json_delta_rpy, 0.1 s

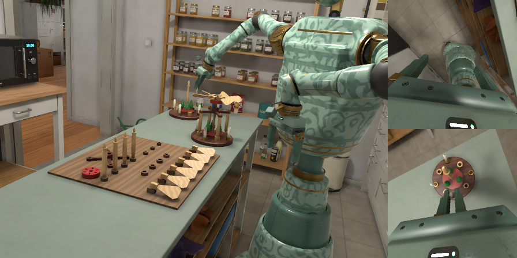R 203 -732 181, 23 -34 -91, -82 -57 0, 12. L 298 163 160, -1 0 -100, 0 -100 0, 110. Base. Camera 945 907 504, -40 -87 -30, -92 39 10

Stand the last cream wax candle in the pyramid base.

{"right": {"position": {"x": -6.7, "y": -20.3, "z": -11.2}, "rotation": {"roll": 0.0, "pitch": 0.0, "yaw": -2.8}, "grip": 0.09}}
